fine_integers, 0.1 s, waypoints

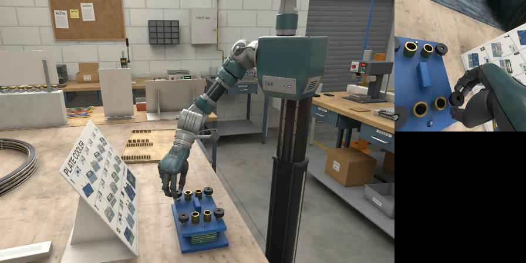R 543 -58 91, 1 0 -100, 97 26 1, 26, tips 15 28 124, 24 71 125, 5 68 125, -9 40 62, -21 39 56. Base. Camera 1042 529 545, -67 -67 -32, -71 71 0
54298,-5779,9058,19109,24870,96,2582,1451,2848,12410,2350,7053,12547,517,6807,12540,-939,3993,6228,-2114,3898,5597,0,0,0

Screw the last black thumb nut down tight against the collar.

54628,-5887,9036,7407,30458,141,2833,1464,2490,12410,2350,7073,12549,530,6905,12535,-939,3993,6379,-2085,3894,5598,20,23,-2
